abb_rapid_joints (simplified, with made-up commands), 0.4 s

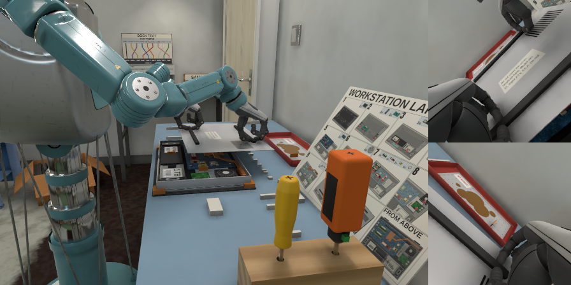R joints 46 17 -48 80 16 -71 44, 584 -122 76, 1 1 -100, 100 0 1, 1, tips 18 35 106, 19 57 108, 6 45 63. L joints 22 12 -50 115 -7 -94 50, 409 51 78, 0 1 -100, -100 0 0, 1, tips 18 -34 107, 19 -56 108, 6 -45 63. Torso joints 380. Base. Camera 293 -942 348, 19 93 -30, 98 -20 0
T_ROB_R: MoveAbsJ [46.2,17.1,-48.4,80.1,15.8,-70.5,44.0], v10, fine, tool0;
T_ROB_R: g_MoveTo 1.1;
T_ROB_R: Set_thumb [18.3,34.7,106.4];
T_ROB_R: Set_index [19.4,57.1,108.1];
T_ROB_R: Set_middle [6.5,44.6,62.9];
T_ROB_L: MoveAbsJ [22.2,12.3,-50.1,114.9,-7.4,-93.5,50.0], v10, fine, tool0;
T_ROB_L: g_MoveTo 1.3;
T_ROB_L: Set_thumb [18.2,-34.1,106.7];
T_ROB_L: Set_index [19.3,-56.4,108.4];
T_ROB_L: Set_middle [6.3,-44.6,62.9];
Set_torso [379.6];
Set_base [0.0,0.0,0.0];

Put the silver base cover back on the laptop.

T_ROB_R: MoveAbsJ [46.4,16.8,-48.5,79.7,15.7,-70.6,43.9], v200, fine, tool0;
T_ROB_R: g_MoveTo 0.2;
T_ROB_R: Set_thumb [18.9,49.3,98.2];
T_ROB_R: Set_index [21.4,42.0,97.9];
T_ROB_R: Set_middle [6.5,44.6,62.8];
T_ROB_L: MoveAbsJ [22.2,12.5,-49.8,114.9,-7.1,-93.3,49.9], v150, fine, tool0;
T_ROB_L: g_MoveTo 0.2;
T_ROB_L: Set_thumb [19.9,-49.7,98.0];
T_ROB_L: Set_index [21.9,-41.6,98.0];
T_ROB_L: Set_middle [6.3,-44.6,62.8];
Set_base [-25.0,-26.2,-3.3];
